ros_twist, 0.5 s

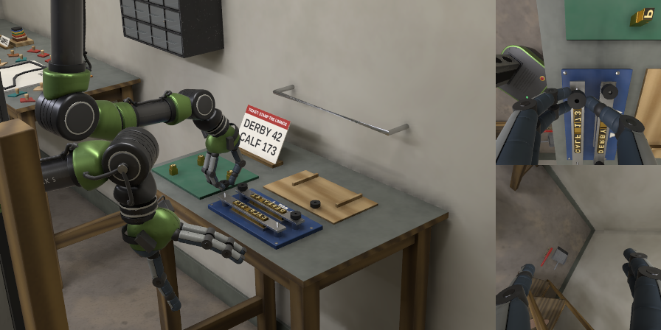R 361 -231 229, 67 -2 -74, 74 -2 67, 126, tips 0 -75 146, 12 74 147, -12 74 147. L 308 460 71, 0 0 -100, 80 60 0, 18, tips 0 17 145, 12 -18 146, -12 -16 146. Base. Camera 548 -1250 888, -10 91 -41, 100 9 -4

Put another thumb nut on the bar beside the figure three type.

right_twist: {linear: {x: 0.000, y: 0.000, z: 0.000}, angular: {x: 0.00, y: 0.00, z: 0.00}}
right_gripper: {position: 0.126}
right_thumb: {thumb_x: 0.000, thumb_y: 0.000, thumb_z: 0.000}
right_index: {index_x: 0.000, index_y: 0.000, index_z: 0.000}
right_middle: {middle_x: 0.000, middle_y: 0.000, middle_z: 0.000}
left_twist: {linear: {x: 0.002, y: -0.001, z: -0.022}, angular: {x: 0.00, y: 0.00, z: 0.00}}
left_gripper: {position: 0.003}
left_thumb: {thumb_x: 0.000, thumb_y: 0.000, thumb_z: 0.000}
left_index: {index_x: 0.000, index_y: 0.000, index_z: 0.000}
left_middle: {middle_x: 0.000, middle_y: 0.000, middle_z: 0.000}
cmd_vel: {linear: {x: 0.000, y: 0.000}, angular: {z: 0.000}}
